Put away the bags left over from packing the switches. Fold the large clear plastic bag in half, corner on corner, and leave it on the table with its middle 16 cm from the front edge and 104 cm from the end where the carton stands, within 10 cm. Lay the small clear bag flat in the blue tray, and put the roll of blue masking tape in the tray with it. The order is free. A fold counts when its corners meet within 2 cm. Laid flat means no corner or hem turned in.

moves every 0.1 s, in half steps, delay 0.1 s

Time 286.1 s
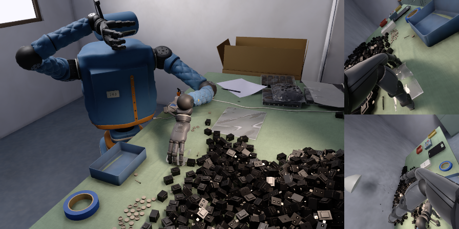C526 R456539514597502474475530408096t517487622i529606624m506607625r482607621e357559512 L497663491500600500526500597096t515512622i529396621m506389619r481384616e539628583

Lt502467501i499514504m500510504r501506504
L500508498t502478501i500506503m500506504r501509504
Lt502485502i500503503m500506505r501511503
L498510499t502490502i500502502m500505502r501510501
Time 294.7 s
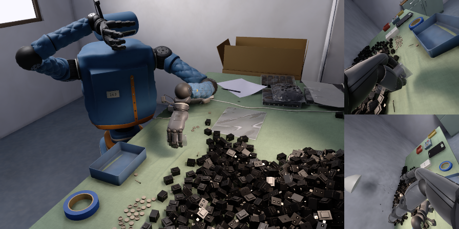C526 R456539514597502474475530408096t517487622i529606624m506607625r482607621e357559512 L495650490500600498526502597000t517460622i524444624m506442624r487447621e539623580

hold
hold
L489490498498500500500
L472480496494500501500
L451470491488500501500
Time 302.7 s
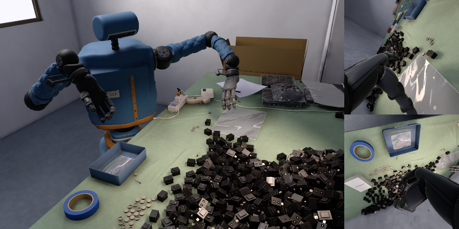C526 R437592444542529414542578546040t517519624i526575625m506575624r485575621e358600504 L568641561524595480545508589096t516530613i531378613m506377614r480377611e550580663

R475538473527522485500 L521520518503500497500
R474540475525524486500 L506508509
R471538474525524484500
R469538474525524484500
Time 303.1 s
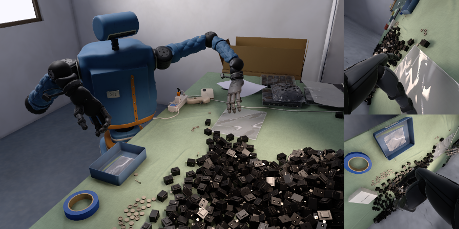C526 R432602437531542415559562552040t517519624i526575625m506575624r485575621e357604505 L574647566525595482545505589096t516530613i531378613m506377614r480377611e550580664

R472538476525524486500 L499496502
R472538478523524486500
R471538480523526484500
R469538481521528485500 L498496500
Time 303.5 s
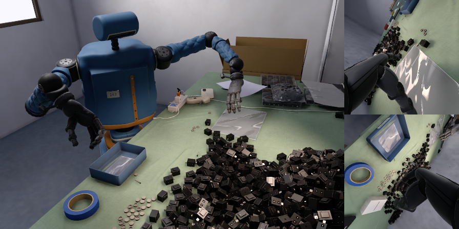C526 R425612431520557420576542549040t517519624i526575625m506575624r485575621e355609505 L574647566525595482545505589096t516530613i531378613m506377614r480377611e550580664

R469538481521526487500
R467538481521526487500
R467538481523528484500
R465540482523528484500
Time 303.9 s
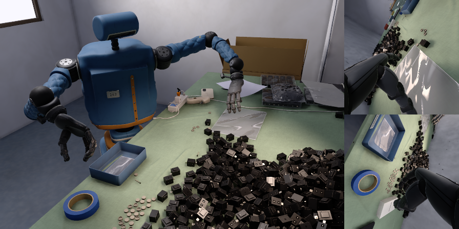C526 R418622427511568428589525537040t517519624i526575625m506575624r485575621e353612506 L574647566525595482545505589096t516530613i531378613m506377614r480377611e550580664

R467540481521526487500
R467540483521526487500
R469538483521528487500
R470540485523528486500
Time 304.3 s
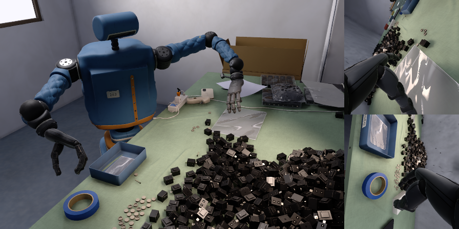C526 R412630423506578437597512523040t517519624i526575625m506575624r485575621e352614507 L574647566525595482545505589096t516530613i531378613m506377614r480377611e550580664

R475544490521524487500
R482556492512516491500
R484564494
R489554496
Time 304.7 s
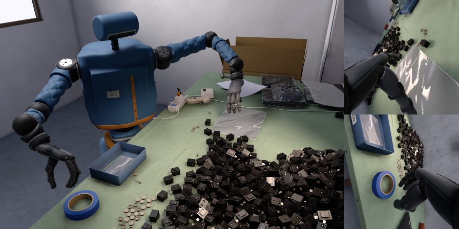C526 R406642420503586449600500507040t517519624i526575625m506575624r485575621e352617508 L574647566525595482545505589096t516530613i531378613m506377614r480377611e550580664

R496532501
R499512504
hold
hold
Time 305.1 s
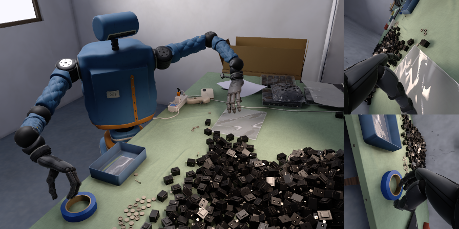C526 R405650420503586449600500506040t517519624i526575625m506575624r485575621e352621509 L574647566525595482545505589096t516530613i531378613m506377614r480377611e550580664

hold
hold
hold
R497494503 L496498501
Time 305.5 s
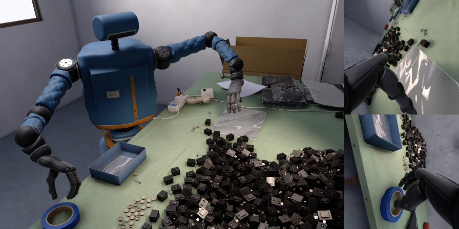C526 R405650420503586449600500506040t517519624i526575625m506575624r485575621e352621509 L574647566525595483545505589096t516530613i531378613m506377614r480377611e550580664

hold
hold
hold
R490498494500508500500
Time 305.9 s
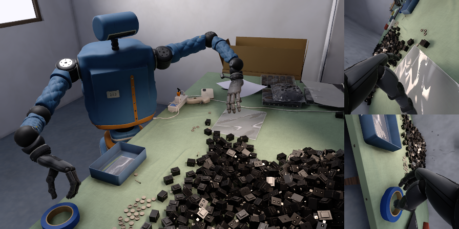C526 R405650420503586448600500506040t517519624i526575625m506575624r485575621e352621509 L574647566525595483545505589096t516530613i531378613m506377614r480377611e550580664

R479498482500516498500
R466498471500524498500
R458498463500530500500
R461504464500530500500
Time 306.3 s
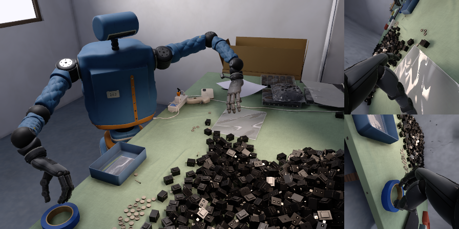C526 R398650413494586449599500489040t517519624i526575625m506575624r485575621e352619508 L574647566525595483545505589096t516530613i531378613m506377614r480377611e550580664

R469512472500526500500
R480530486500516500500
R491540496
R496540501
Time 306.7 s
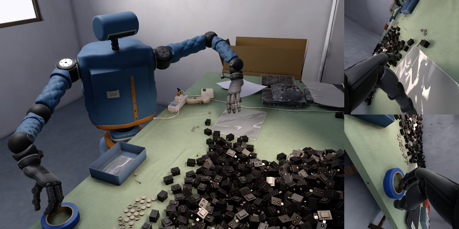C526 R394655409488586450597500477040t517519624i526575625m506575624r485575621e353619508 L574647566525595482545505589096t516530613i531378613m506377614r480377611e550580664

R499528502
R499512502
hold
hold
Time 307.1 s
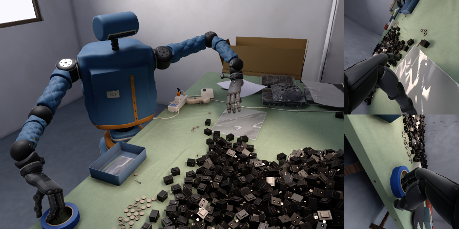C526 R394661409488586450597500477040t517519624i526575625m506575624r485575621e354621509 L574647566525595482545505589096t516530613i531378613m506377614r480377611e550580664

R499498504
Rt500503500i500497500m500497500r500497500
Rt500505500i500495500m500495500r500495500
Rt500505500i500495500m500495500r500495500
Rt500504500i500495500m500495500r500495500
Rt500504500i500495500m500495500r500494500
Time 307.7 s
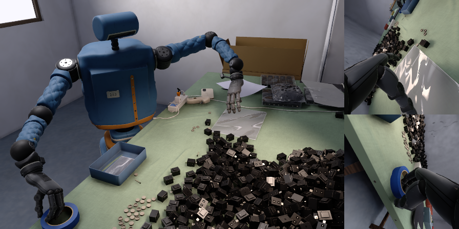C526 R394661409488586450597500477030t517523624i526570625m506570624r485570621e354621509 L574647566525595482545505589096t516530613i531378613m506377614r480377611e550580664

Rt500504500i500495500m500495500r501494500
Rt500504500i499495500m500495500r501494500
Rt500504500i499495500m500495500r501494500
Rt500499500i499494500m500495500r501494500
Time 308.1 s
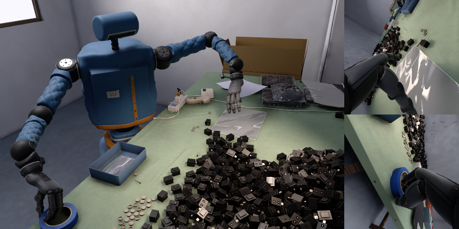C526 R394661409488586450597500477020t517527624i525564625m506564625r486564621e354621509 L574647566525595482545505589096t516530613i531378613m506377614r480377611e550580664

Ri499494500m500495500r501494499
Ri499494500m500495500r501493499
Ri499494500m500495500r501494500
Ri500499500m500495500r500495500
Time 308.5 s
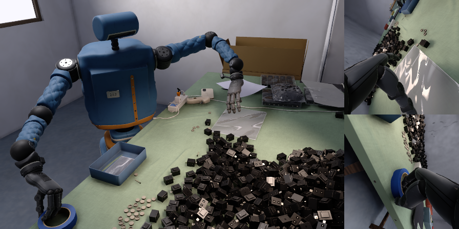C526 R394661409488586450597500477016t517526624i524558625m506558625r487557621e354621509 L574647566525595483545505589096t516530613i531378613m506377614r480377611e550580664

Ri500500499m500495500r500496500
Rt500509498i500494498m500499499r500499499
Rt501521495i499488496m500497498r500497499
Rt503530490i499483493m500495496r500496498
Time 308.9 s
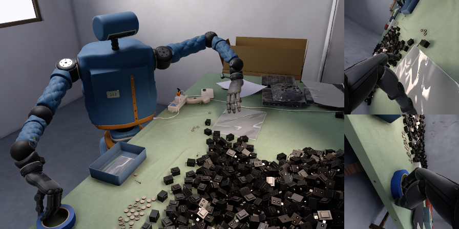C526 R394661409488586450597500477014t517524624i524556625m506554625r487553621e354621509 L574647566525595482545505589096t516530613i531378613m506377614r480377611e550580664

Rt503531489i499483493m500493496
Rt503532489i498482493
hold
hold
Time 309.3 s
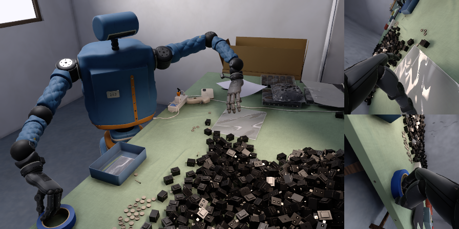C526 R394661409488586450597500477011t516526624i524555625m506554624r487554621e354621509 L574647566525595482545505589096t516530613i531378613m506377614r480377611e550580664

hold
R500480508500492500500
R504460516500484500500
R508438523500478500500
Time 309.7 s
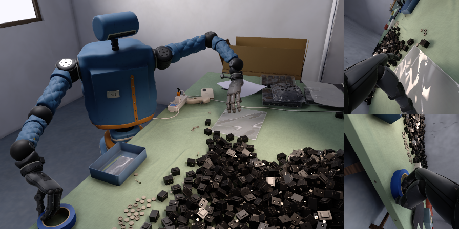C526 R394660410489586450598500479011t516526624i524554625m506554624r487554621e353621509 L574647565525595483545505589096t516530613i531378613m506377614r480377611e550580664

R511428530502470500500t507530489i499482492m500490496
R518432541502466500500
R526444549502466500500
R533462560502464501500
